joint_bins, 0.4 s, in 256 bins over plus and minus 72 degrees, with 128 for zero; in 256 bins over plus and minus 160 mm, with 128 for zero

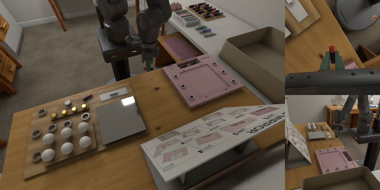R joints -22 33 116 -1 30 -39, 396 61 93, 0 -1 -100, -88 48 -1, 13. Torso joints 464. Base. Camera 858 -136 553, -56 19 -81, 36 93 -3

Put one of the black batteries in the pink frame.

101 133 117 128 134 127 0 128 128 128 128
